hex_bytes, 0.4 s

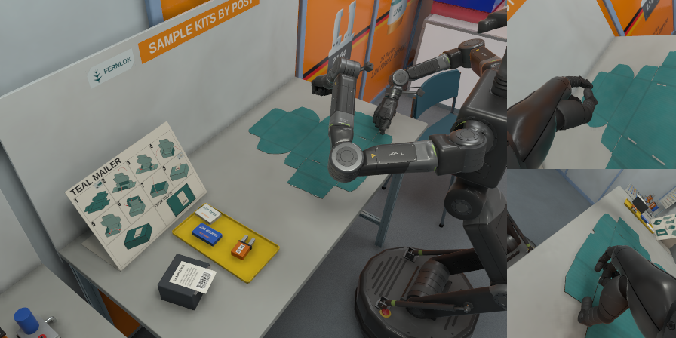R 529 1097 1461, -5 99 -10, -50 -11 -86, 30, tips 16 16 108, 16 79 108, 6 43 75, -10 40 66, -22 39 59. L 243 843 1313, -1 100 9, 39 9 -92, 0, tips 32 -78 95, 29 -109 121, 6 -41 64, -10 -37 59, -22 -38 54. Base. Camera 1125, -1 66 75, 100 2 0

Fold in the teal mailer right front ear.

7FB802804800800800B088037EC7FA7FF8107F980080080080080080080080080081D8DAB4586D872BAFFFF800800800800800800800800800800800800800800800800800800
